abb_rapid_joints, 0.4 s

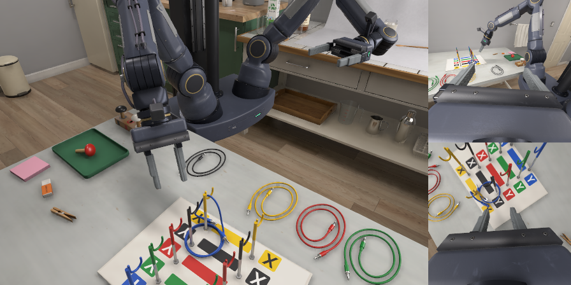R joints 102 7 66 104 -18 34 167, 406 -518 930, 47 -17 -87, -33 -95 0, 46. L joints 15 29 16 96 54 90 58, 411 55 1055, -31 -95 -7, -95 31 -4, 110. Torso joints 411. Camera 797 -745 1347, -60 54 -59, 68 74 -1
T_ROB_R: MoveAbsJ [101.7,6.7,65.8,103.7,-17.6,33.6,166.6], vmax, fine, tool0;
T_ROB_R: g_MoveTo 46.0;
T_ROB_L: MoveAbsJ [14.8,28.8,15.5,95.6,53.5,89.7,57.9], vmax, fine, tool0;
T_ROB_L: g_MoveTo 110.0;
Set_torso [411.4];

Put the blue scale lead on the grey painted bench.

T_ROB_R: MoveAbsJ [69.9,14.6,34.2,102.5,-25.1,26.1,172.9], vmax, fine, tool0;
